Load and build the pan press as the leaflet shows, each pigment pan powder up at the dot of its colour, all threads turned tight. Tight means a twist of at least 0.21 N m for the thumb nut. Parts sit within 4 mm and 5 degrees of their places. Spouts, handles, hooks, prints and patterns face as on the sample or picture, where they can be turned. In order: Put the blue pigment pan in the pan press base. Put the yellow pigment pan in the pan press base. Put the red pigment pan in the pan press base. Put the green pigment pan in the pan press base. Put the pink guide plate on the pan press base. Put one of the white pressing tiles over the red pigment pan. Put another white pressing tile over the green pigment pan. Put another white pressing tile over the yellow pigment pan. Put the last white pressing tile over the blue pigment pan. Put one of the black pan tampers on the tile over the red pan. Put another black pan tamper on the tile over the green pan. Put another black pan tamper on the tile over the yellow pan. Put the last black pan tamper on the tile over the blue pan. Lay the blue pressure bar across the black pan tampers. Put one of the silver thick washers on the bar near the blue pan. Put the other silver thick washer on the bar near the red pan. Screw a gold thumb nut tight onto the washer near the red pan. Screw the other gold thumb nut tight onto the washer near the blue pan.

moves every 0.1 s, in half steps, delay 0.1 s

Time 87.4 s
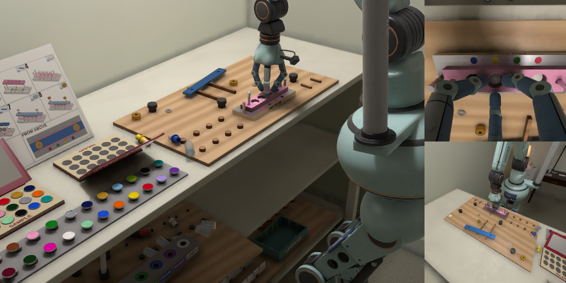C530 R534684643499600500406499467023t500481647i517510647m482510647e562543615

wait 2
R500482502t500498500i501501500m499501500
R501464508
R501454531
R501456559500502498500
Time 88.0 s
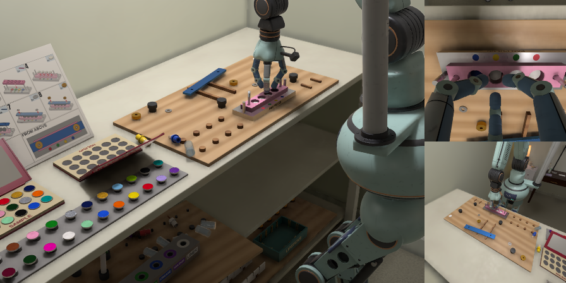C530 R534679645499600500406499467026t500479647i518510647m482511647e565540612

R499466585500504498500
R498478601500506500500
R499488607
R501494609500504500500
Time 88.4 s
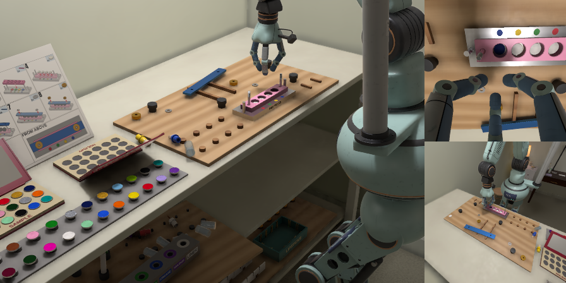C530 R534672664499600500405499470026t500479647i518511647m482511647e567543619

R499500607500504500500
R499504609502504500500
R499508609502504500500
R499510607502504500500
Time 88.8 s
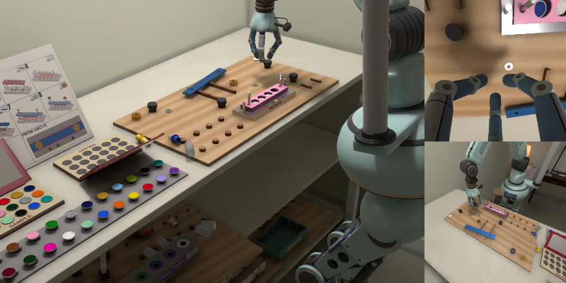C530 R533672687499600500404499472026t500479647i518511647m482511647e565553632

R499514609502504500500
R497516609502504500500
R497518607502506500500
R500520605
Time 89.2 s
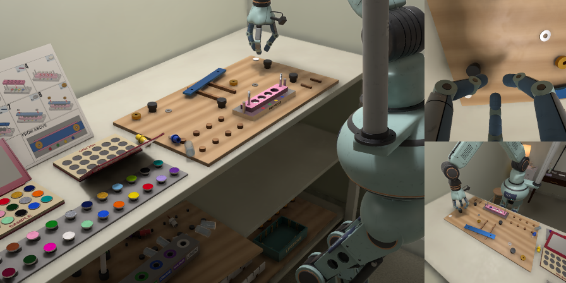C530 R533675711499600500403499475026t500479647i518511647m482511647e565569645

R499522595502504500500
R498522579
R498520552502502500500
R500516528
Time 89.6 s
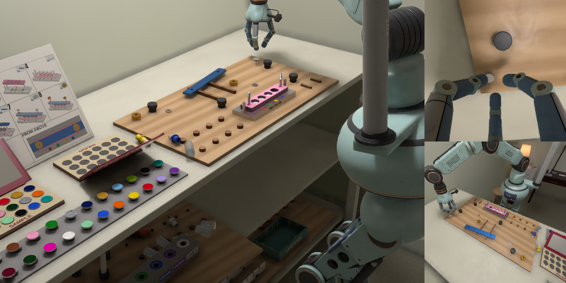C530 R532680729500600500403500478026t500479647i518511647m482511647e565588655

R500508512
hold
hold
hold
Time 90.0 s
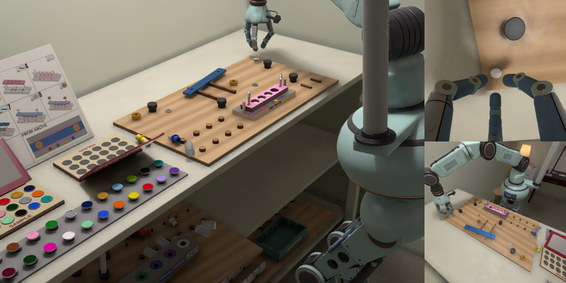C530 R532681732499600500402500478026t500479647i518511647m482511647e565590656

R496518501
R496538501
R496546501
R498540500
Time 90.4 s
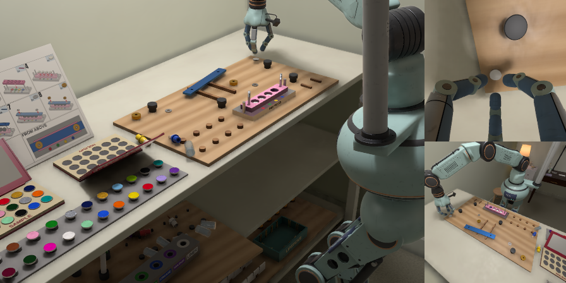C530 R532687732500600500402500478026t500479647i518511647m482511647e564594657

R500530500
R500518500
R500510500
hold
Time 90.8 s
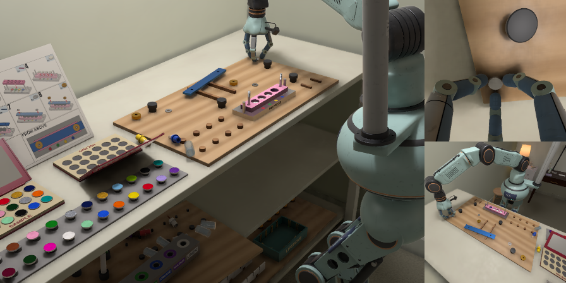C530 R532692732499600500402499478026t500479647i518511647m482511647e564597657

hold
Rt500505500i496497500m505497500
hold
Rt500505500i495497500
Rt500505500i495497500m506497499
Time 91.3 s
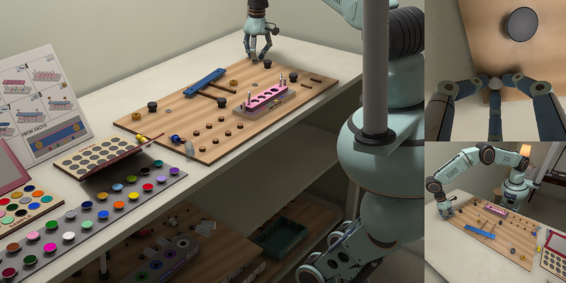C530 R531692732499600501402499478020t500483647i515509647m483510647e564597657

Rt500505500i495497500m506496499
Rt500500499i500500499m506496499
Rt500501499i498498499m501499499
Rt500507497i492494496m508496496
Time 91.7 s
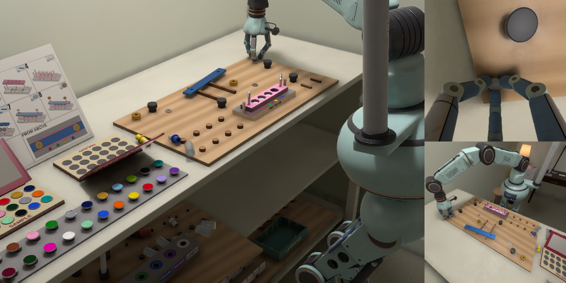C530 R531692732499600501402499478014t500485647i513508647m487508647e564597657

Rm507496496
Ri492495496
hold
Ri493496496m507496496
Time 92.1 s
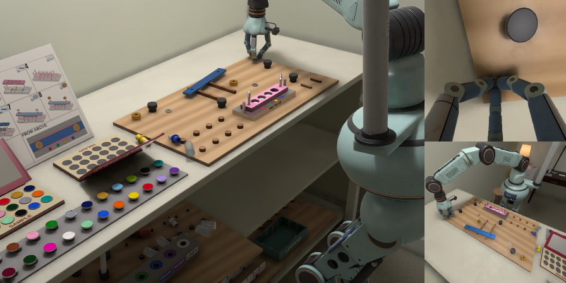C530 R532692732499600501402499478008t500489646i510506646m489507646e564597657

Rt500506497i492495495
R501498494i491495495m509495495
R501484484t500507496i490494494m510494494
R502468464t500508496i489494494m511493494
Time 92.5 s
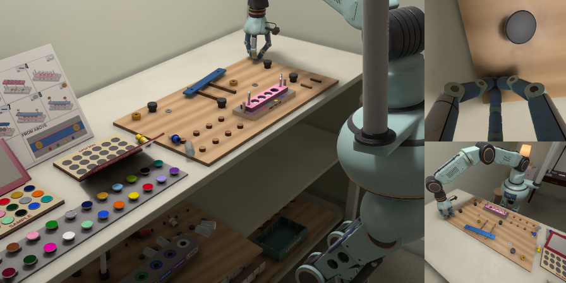C530 R532691731499600500402500478008t500488646i510506646m489507646e564594657

R506458438500502500500t500509495i488493493m512493493
R507460416t500510495i487492492m513492492
R507462402500502500500t500511494i486492491m514491491
R508464396t500512494i485491490m515491490
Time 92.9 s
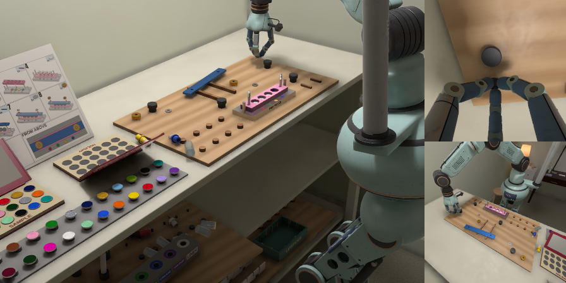C530 R533682714499600501402499479008t500488646i510506646m489507646e564572647

R509468392498502500500t500513493i484491489m516490489
R509472390i483490489m517490489
R509474392498502500500t500514492i482490488m518489488
R509476392
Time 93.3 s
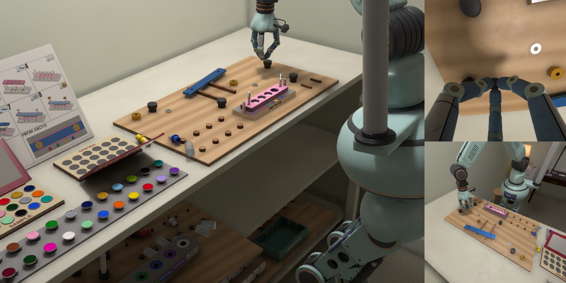C530 R535676691499600502402499481008t500488646i510506646m489507646e566554633

R509480390
R509482390498502500500
R509484390
R509486390498502500500
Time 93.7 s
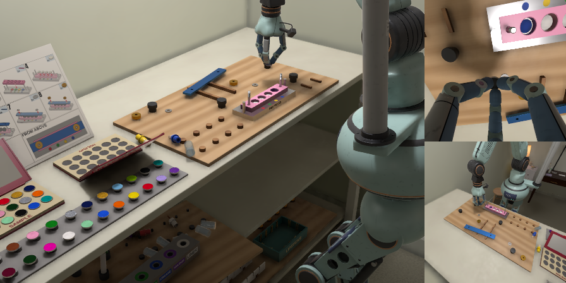C530 R538672670499600502402499482008t500488646i510506646m489506646e568544622

R509492390
R508514414498502500500
R504546452
R499558484t500512493i484491490m515491490
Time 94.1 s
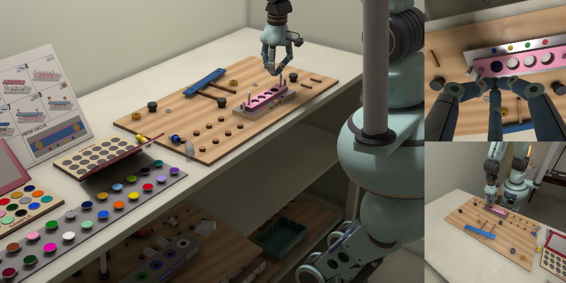C530 R540675649499600501401499483008t500488646i510506646m489506646e569538612

R498546498t500510495i487493492m513493492
R500524500
hold
R500502500
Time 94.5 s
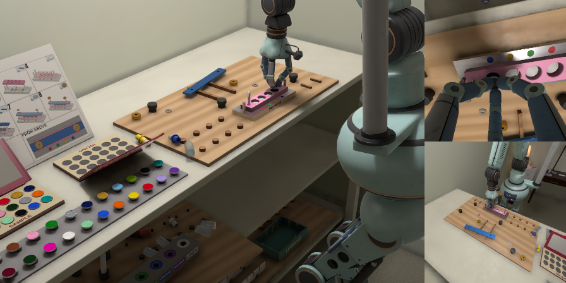C530 R540681649499600501401499483008t500488646i510506646m489507646e566541616

hold
hold
R502504500
R502510500498500498500
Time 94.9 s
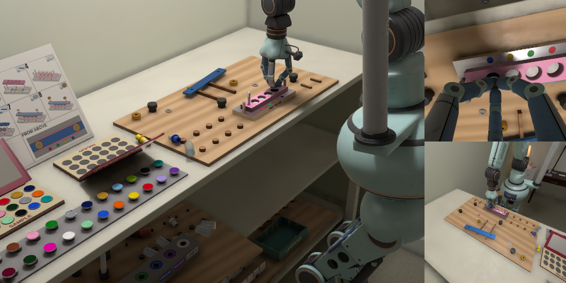C530 R540682649499600501401499483008t500488646i510506646m489507646e565542616

R500512502
R500510502
R500506500
hold
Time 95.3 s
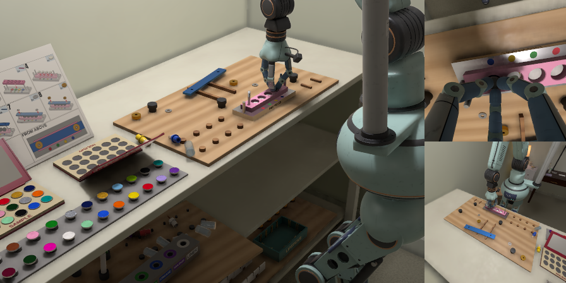C530 R540684649500600500401500483008t500488646i510506646m489507646e564543617

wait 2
Rt500508495i489494493m511493493
Rt500502498i496498497m504497497
Rt500495500i504502500m497501500
Rt500493501i507504501m494503501
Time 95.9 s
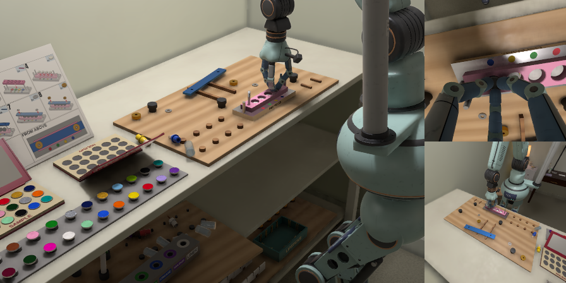C530 R540684649500600500401500483008t500488646i510506646m489506646e564543617

Rt500492502i508505502m493504502
Rt500496501i505503501m496503501
hold
hold
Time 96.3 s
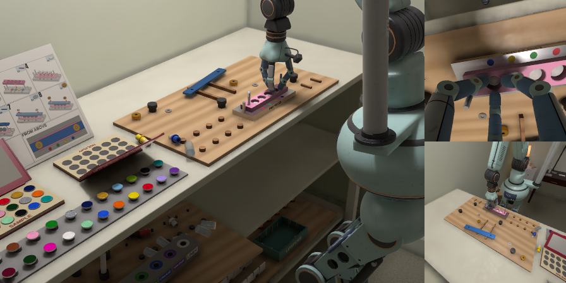C530 R540684649500600500401500483023t500481647i517510646m483510647e564543617

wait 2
R500484500t500491500i507504500m492504500
R500462500
R502440500
R506428503
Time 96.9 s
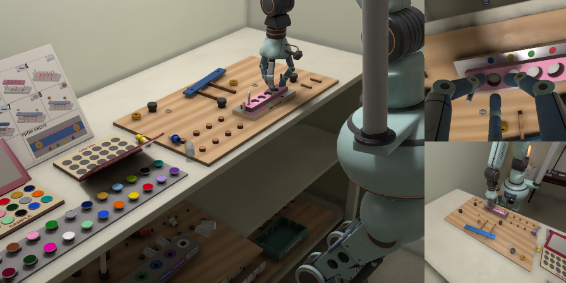C530 R540678649500600500401500483036t500473647i522513646m478513647e568539613

R516436527500496500500
R530460553500490500500
R543488574500486500500
R550510583500484500500
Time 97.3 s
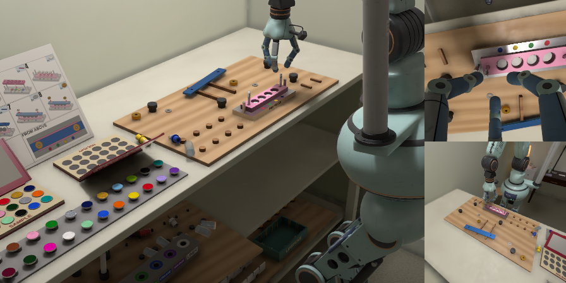C530 R543667655499600500402500480040t500472647i524514646m476514647e573535610

R551524585500484500500
R549530585500484500500
R545532574500486498500
R537532561502488498500
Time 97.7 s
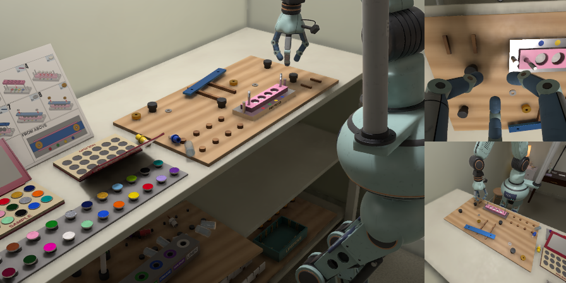C530 R554671673499600499405499468040t500472647i524514646m476514647e575541622

R524528540502492500500
R511522520502496500500
R505512507
hold
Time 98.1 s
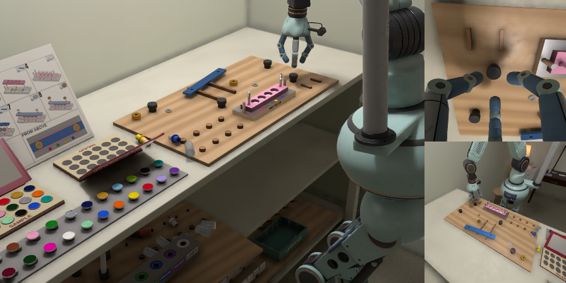C530 R559677683499600500407499462040t500472647i524514646m476514647e576547630

R500500500
hold
R498502500500498500500
R498518502500490500500
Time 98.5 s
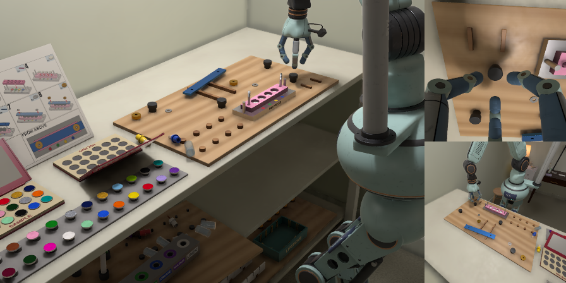C530 R559678683499600500408500462040t500472647i524514646m476514647e576547630

R498534502500482500500
R500542502500486500500
R500538502
R500528500
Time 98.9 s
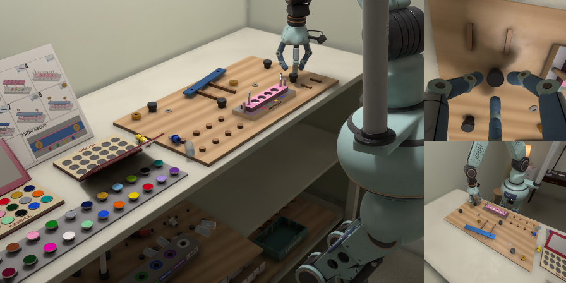C530 R559686683500600500411500454040t500472647i524514646m476514647e574551635

R500518500
hold
hold
R500500500
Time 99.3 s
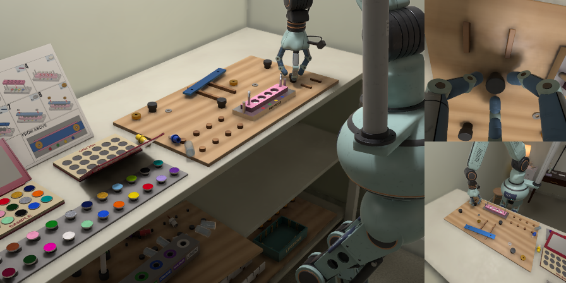C530 R559688683499600500411500454040t500472647i524514646m476514647e574553636

hold
Rt500505500i496498500m504498500
hold
Rt500505500i496498500m504498500
Rt500505500i496498500m504498500
Rt500505500i496498500m504498500
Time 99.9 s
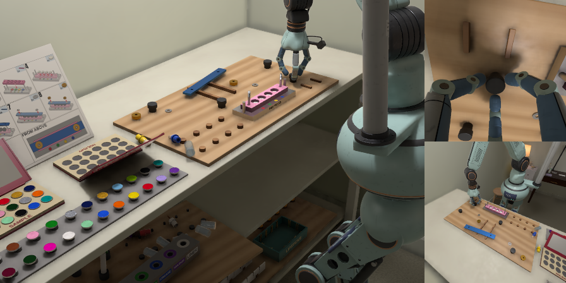C530 R559688683499600500411500454031t500477647i520512646m479512647e573553636

Rt500505500i496498500m504498500
Rt500501500i500499500m504497500
Rt500502499i498498499m502499499
Rt500505498i494496497m505497497
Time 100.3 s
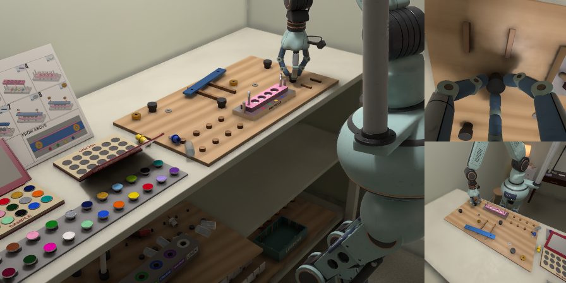C530 R559688683499600500411500454026t500479647i519511647m482510647e574553636

Rt500509496i489494495m509495495
Rt500507497i491495496m507496497
hold
Rm507496497
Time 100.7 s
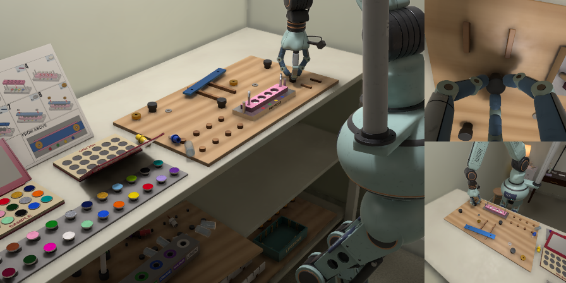C530 R559688683499600500411500454024t500481646i518511647m483510646e573553636

hold
hold
R498482498
R497464493500498500500
R489448482
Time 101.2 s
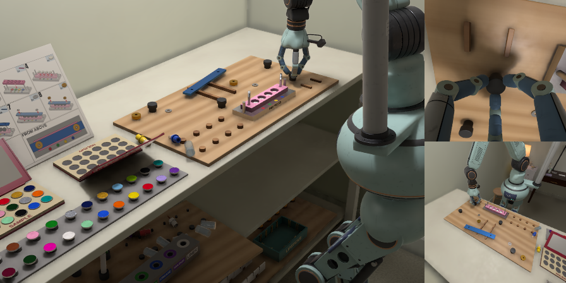C530 R559685683499600501411500454024t500481646i518511647m483510646e574552635

R479438468500496500500
R467436450500496500500
R457444437500496500500
R449456427498496500500
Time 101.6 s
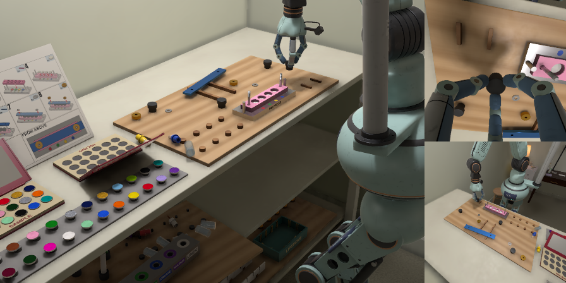C530 R552671672499600501413500451024t500481646i518511647m483510646e575541621

R445466422498496500500t500508497i491493495m509495496
R444478420500494500500i489492494m510494495
R444488418500494500500t500509496m511494495
R442498418498496500500i489493495
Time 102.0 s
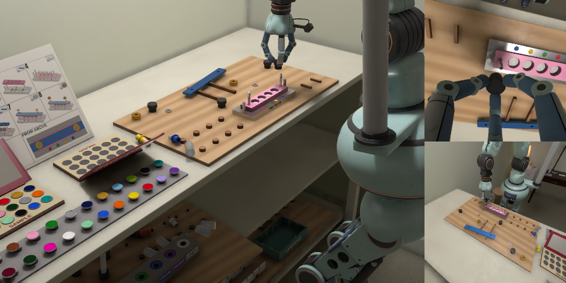C530 R542666657500600501415500448023t500481647i518510646m483510646e573536612

R442506420498496500500m510495495
R443518422498496500500
R445528424500496502500
R455540436500496502500
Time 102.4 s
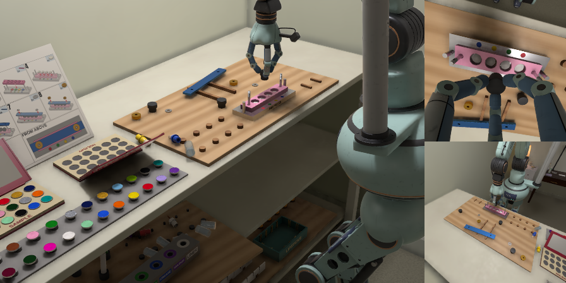C530 R530668640500600501416501446023t500481646i518511646m483510646e569535605

R467546452498496502500
R482542475
R493530491
R498516498500498500500t500507497i490494495m508495496
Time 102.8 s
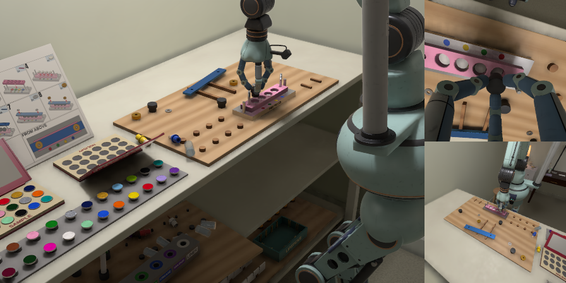C530 R524678631500600500417500444023t500481646i518511646m483510646e560539606

Rt500506497i492495496m506496497
hold
hold
R502502498500500502500t500506498
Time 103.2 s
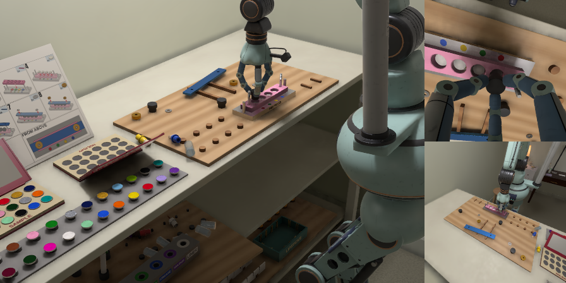C530 R524678631500600501418500443024t500481646i518511646m483510646e560540606

R501506496
R500510498
R500514500
R500512500
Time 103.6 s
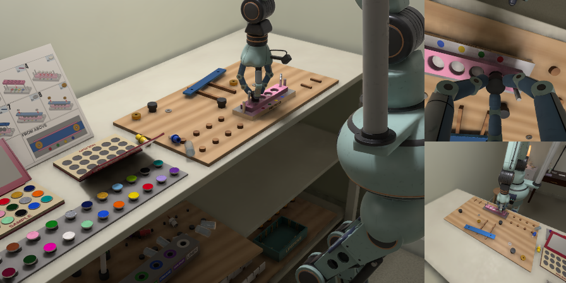C530 R524680630499600500418500443024t500480647i518511646m483509646e559541607

R500510500
hold
hold
hold
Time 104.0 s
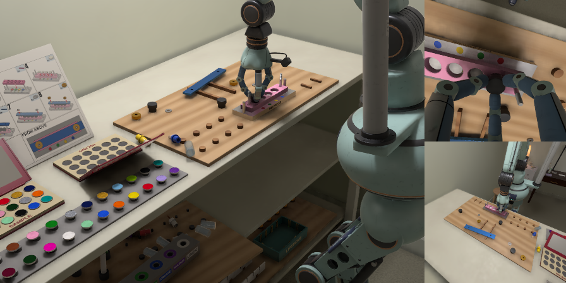C530 R524682630499600500418500443024t500480647i518511646m483509646e558542607

Rt500503499i496497499m504499499
Rt500499500i499500500m501500500
Rt500498500i502501500m498501500
Rt500497500i503502500m497501500
hold
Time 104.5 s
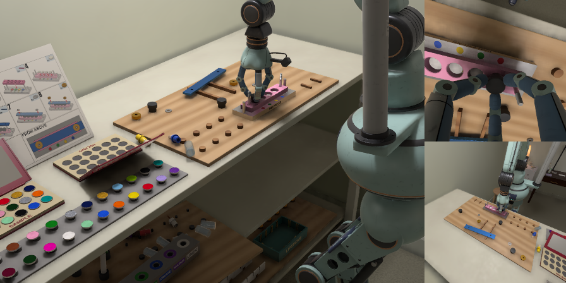C530 R524682630499600500418500443028t500478647i519512647m481510646e558542607

Rt500498500i501501500
Rm499501500
Rt500499500
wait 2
R500484500t500496500i504501500m496502500
R500466500
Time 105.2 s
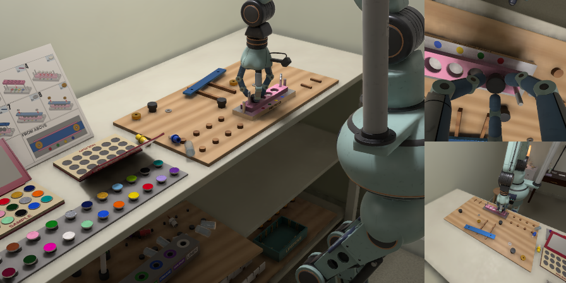C530 R524681630499600500418500443032t500476647i521513647m479512646e559541607

R500446500m497502500
R494438501
R464448510498498500500
R434472518498496500500
